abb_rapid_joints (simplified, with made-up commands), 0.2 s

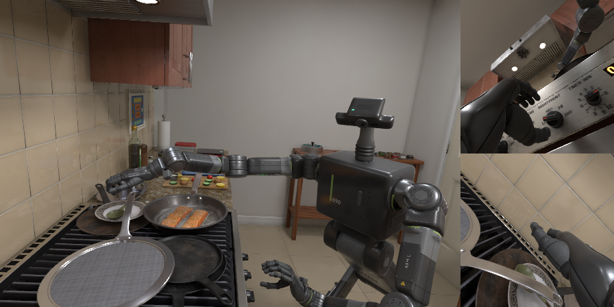R joints 90 33 -64 46 36 -52 33, 783 -403 1030, 36 -20 -91, 88 -25 40, 0, tips 65 95 79, 23 81 105, 5 84 111, -13 79 106, -32 69 91. L joints 42 17 -107 83 -101 -86 133, 394 -72 803, 85 -53 -1, -2 -2 -100, 54, tips 15 -12 124, 21 -81 125, 4 -81 125, -12 -82 122, -28 -84 109. Torso joints 242. Base. Camera 993 549 1417, -55 -81 -22, -83 55 6
T_ROB_R: MoveAbsJ [90.4,32.6,-64.4,45.8,36.4,-51.9,33.2], v10, fine, tool0;
T_ROB_R: g_MoveTo 0.0;
T_ROB_R: Set_thumb [64.7,95.5,79.4];
T_ROB_R: Set_index [22.6,80.7,104.7];
T_ROB_R: Set_middle [4.7,83.8,111.3];
T_ROB_R: Set_ring [-12.9,78.6,106.0];
T_ROB_R: Set_little [-32.1,68.6,90.7];
T_ROB_L: MoveAbsJ [41.9,16.7,-106.9,83.4,-100.8,-86.1,133.0], v10, fine, tool0;
T_ROB_L: g_MoveTo 53.9;
T_ROB_L: Set_thumb [14.6,-12.3,124.3];
T_ROB_L: Set_index [21.0,-81.5,125.1];
T_ROB_L: Set_middle [4.1,-80.8,124.8];
T_ROB_L: Set_ring [-12.4,-81.9,121.6];
T_ROB_L: Set_little [-27.6,-84.1,108.8];
Set_torso [241.7];
Set_base [0.0,0.0,0.0];

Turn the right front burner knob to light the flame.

T_ROB_R: MoveAbsJ [90.4,32.6,-64.3,45.8,36.4,-51.9,33.2], v10, fine, tool0;
T_ROB_R: Set_index [22.6,80.7,104.6];
T_ROB_R: Set_middle [4.7,83.7,111.5];
T_ROB_R: Set_ring [-12.9,78.5,106.0];
T_ROB_R: Set_little [-32.2,68.6,90.6];
T_ROB_L: MoveAbsJ [42.4,15.4,-106.3,81.4,-100.2,-85.3,134.0], v40, fine, tool0;
T_ROB_L: g_MoveTo 54.3;
T_ROB_L: Set_thumb [14.7,-11.8,123.7];
T_ROB_L: Set_index [20.9,-81.6,125.1];
T_ROB_L: Set_middle [4.1,-80.9,124.8];
T_ROB_L: Set_ring [-12.5,-81.5,121.6];
T_ROB_L: Set_little [-27.5,-83.9,109.1];
Set_base [0.1,-0.2,0.0];
